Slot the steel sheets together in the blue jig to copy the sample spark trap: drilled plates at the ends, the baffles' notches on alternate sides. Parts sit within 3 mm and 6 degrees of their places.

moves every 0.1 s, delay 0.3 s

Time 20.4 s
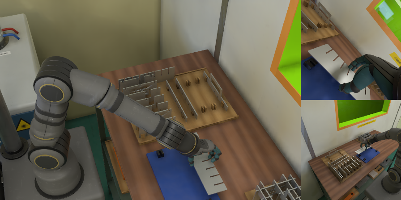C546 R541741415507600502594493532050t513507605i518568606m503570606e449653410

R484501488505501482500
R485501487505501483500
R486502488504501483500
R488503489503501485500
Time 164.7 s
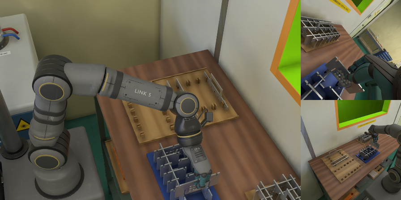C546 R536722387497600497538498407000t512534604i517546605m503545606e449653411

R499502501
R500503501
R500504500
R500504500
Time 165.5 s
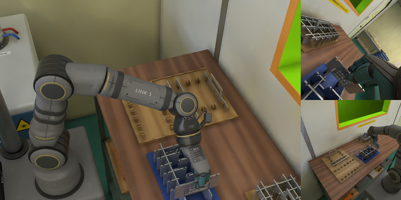C546 R535724387498600493537494407000t512534604i517546605m503545606e450653411

hold
hold
R501505500
R500510500
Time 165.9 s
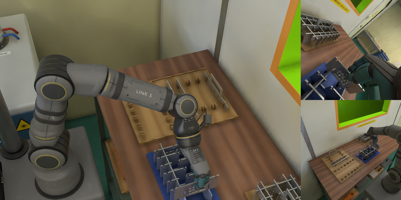C546 R535725387498600492537494407000t512534604i517546605m503545606e450653412

R500517500
R500521500
R500525500
R501526500
R500524499t500510497i500493497m500495497
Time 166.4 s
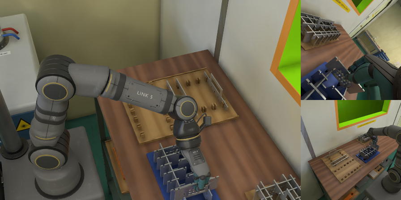C546 R535728387498600492537494407000t512534604i517546605m503545606e452654412

R500519500
R500513500
hold
hold
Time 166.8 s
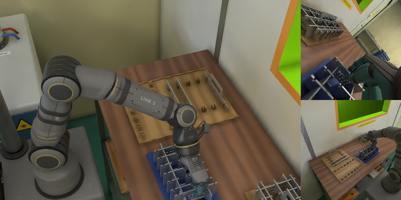C546 R535735387498600492537494407000t512534604i517545605m503545606e454655412

hold
hold
hold
hold
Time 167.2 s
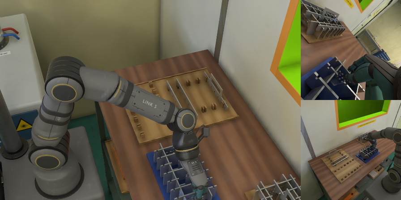C546 R535739387498600492537494407000t512534605i517545605m503545605e456655412

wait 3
R500500500t501506498i500497499m500498499
Rt500499500i500499500m500499500
Ri500501500m500501500
Rt500498500i500502500m500502500
Rt500498500i500502500m500502500
Rt500497500i500503500m500503500
Rt500495500i500505500m500504500
Ri500503500
Rt501497500m501502500
hold
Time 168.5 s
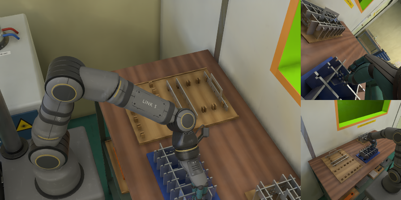C546 R535739387498600493537494407004t512531605i518548605m503548606e456655412

R500495500
R500487500
R500477504500498500500
R500469511500495500500
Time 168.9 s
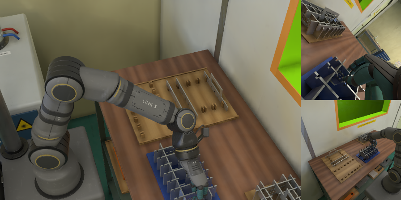C546 R535739387498600493537494407011t512527605i518551605m503551606e456655412

R499469523500490500500
R497475537500483500500
R496484548501478500500
R495492554501475500500
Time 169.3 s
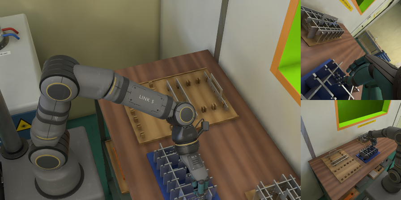C546 R535731390498600492541494409011t513527605i518551605m504551606e451654412

R495497557501474500500
R495499557501474500500
R496499558502474500500
R496500558502474500500
